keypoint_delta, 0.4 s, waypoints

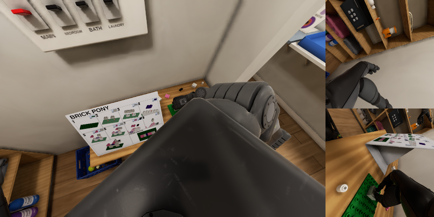R 97 656 362, -14 92 36, -93 -1 -36, 0, tips 14 36 124, 16 54 124, 6 44 71, -10 40 63, -21 39 56. L -634 309 80, -52 -14 84, 81 -40 44, 96, tips 15 12 123, 21 -106 124, 4 -106 125, -13 -107 122, -28 -104 102. Base. Head -44 62. Camera 1437, 0 88 47, 100 0 0

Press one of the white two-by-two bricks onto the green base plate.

R499498500507502499498502496t501502499i500502500m500500500r500500501l500500501 L501499501499501501499501501 B500500500 E501500
